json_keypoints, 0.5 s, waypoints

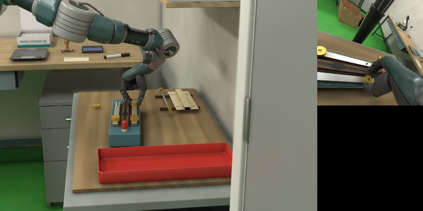R 514 -151 81, 1 1 -100, -88 47 -1, 16, tips 16 29 124, 24 60 125, 6 61 125, -10 42 56, -22 42 51. Base. Camera 415 -1785 623, 10 94 -32, 99 -11 0
{"arm": {"points": [512.6, -152.0, 200.9, 529.9, -159.8, 81.0, 497.7, -142.7, 80.8], "thumb": [15.8, 29.3, 124.1], "index": [23.7, 60.4, 124.8], "middle": [6.1, 61.2, 125.2], "ring": [-9.9, 42.3, 56.2], "little": [-21.6, 41.6, 51.4]}, "base": [0.0, 0.0, 0.000]}

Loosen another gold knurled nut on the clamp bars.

{"arm": {"points": [513.3, -150.9, 200.2, 534.0, -155.8, 80.3, 493.8, -144.1, 80.2], "thumb": [15.9, 26.3, 124.4], "index": [24.0, 63.8, 125.1], "middle": [5.9, 64.3, 125.6], "ring": [-9.9, 41.7, 55.9], "little": [-21.0, 40.7, 52.2]}, "base": [-0.2, 0.0, 0.000]}
